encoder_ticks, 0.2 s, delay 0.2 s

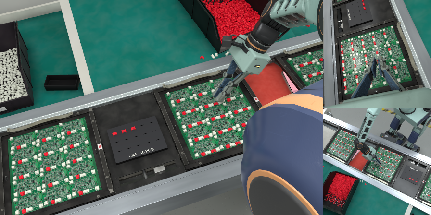R joints -3 46 1 87 33 60 56, 550 164 83, -15 47 -87, 96 29 0, 8. Torso joints 277. Base. Camera -141 300 898, 62 4 -78, -1 -100 -6
2014,2566,2054,3036,2421,2731,2691,8,277,0,0,2048

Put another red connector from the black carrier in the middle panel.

2074,2608,2044,2979,2412,2777,2641,6,277,0,0,2048
